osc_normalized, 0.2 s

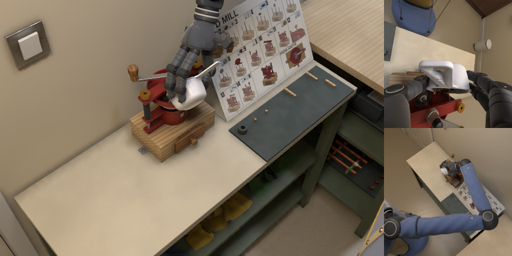R 688 -161 245, -12 57 -81, 16 82 55, 73, tips 0 -45 177, 15 47 179, -15 52 178. Base. Camera 243 515 1095, 34 -53 -78, -84 -55 0

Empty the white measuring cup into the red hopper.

[0.013, 0.003, 0.003, 0.034, 0.060, -0.031, 0.24, 0.000, 0.000, 0.000, 0.000, 0.000, 0.000, 0.000, 0.000, 0.000, 0.000, 0.000, 0.000]
